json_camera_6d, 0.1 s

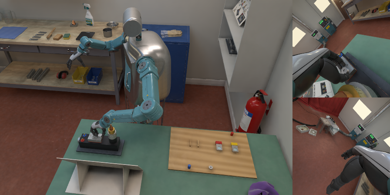R -552 -242 1930, 1 77 64, -97 17 -19, 96, tips 15 -12 123, 21 106 124, 4 106 125. L -297 234 1547, 2 77 64, 96 17 -23, 27, tips 15 -26 124, 24 -67 126, 7 -68 126. Base. Camera 1283, -1 -77 -64
{"right": {"position": [-0.552, -0.242, 1.930], "rotation": [0.253, 0.613, -0.748, -0.967, 0.172, -0.187], "gripper": 0.096, "thumb": [0.015, -0.012, 0.123], "index": [0.021, 0.106, 0.124], "middle": [0.004, 0.106, 0.125]}, "left": {"position": [-0.297, 0.234, 1.547], "rotation": [0.291, -0.616, 0.732, 0.957, 0.173, -0.235], "gripper": 0.027, "thumb": [0.015, -0.026, 0.124], "index": [0.024, -0.067, 0.126], "middle": [0.007, -0.068, 0.126]}, "base": [0.000, 0.000, 0.000]}

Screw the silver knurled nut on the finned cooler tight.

{"right": {"position": [-0.552, -0.242, 1.930], "rotation": [0.253, 0.614, -0.748, -0.967, 0.172, -0.187], "gripper": 0.096, "thumb": [0.015, -0.012, 0.123], "index": [0.021, 0.106, 0.124], "middle": [0.004, 0.106, 0.125]}, "left": {"position": [-0.296, 0.235, 1.547], "rotation": [0.287, -0.617, 0.733, 0.958, 0.170, -0.232], "gripper": 0.026, "thumb": [0.015, -0.026, 0.124], "index": [0.024, -0.067, 0.126], "middle": [0.007, -0.068, 0.126]}, "base": [0.000, 0.000, 0.000]}
